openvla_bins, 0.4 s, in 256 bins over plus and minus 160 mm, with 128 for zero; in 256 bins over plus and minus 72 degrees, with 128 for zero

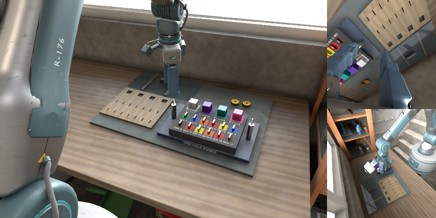R 20 -91 835, 2 72 69, -14 -68 72, 58. Base. Camera 559, -4 -80 -60

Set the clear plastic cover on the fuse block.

110 84 196 122 98 103 166 128 128 128
